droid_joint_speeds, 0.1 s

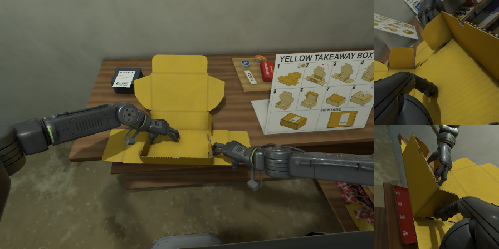R joints 53 69 -98 126 6 -25 56, 386 -157 843, 17 15 -98, 69 69 22, 81, tips 13 -10 103, 20 83 106, 5 90 105, -8 34 56, -18 33 50. L joints 68 36 -97 87 102 -38 -49, 487 54 832, 2 -4 -100, -7 100 -4, 81, tips 13 12 103, 20 -89 104, 6 -89 105, -8 -33 56, -17 -32 51. Torso joints 758. Base. Head -5 53. Camera 121 -6 1420, 60 -5 -80, -8 -100 0

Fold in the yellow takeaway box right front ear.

[0.22, -0.36, -0.17, 0.03, 0.30, -0.29, -0.21, 0.00, 0.000, 0.000, 0.000, -0.002, 0.008, -0.010, 0.000, 0.000, 0.000, 0.000, 0.000, 0.000, 0.000, 0.000, 0.000, 0.06, -0.01, -0.11, -0.01, 0.07, 0.07, -0.02, 0.09, 0.000, 0.000, 0.000, 0.000, 0.000, 0.000, 0.000, 0.000, 0.000, 0.000, 0.000, 0.000, 0.000, 0.000, 0.000, 0.006, 0.000, 0.000, 0.00, 0.00, 0.00]
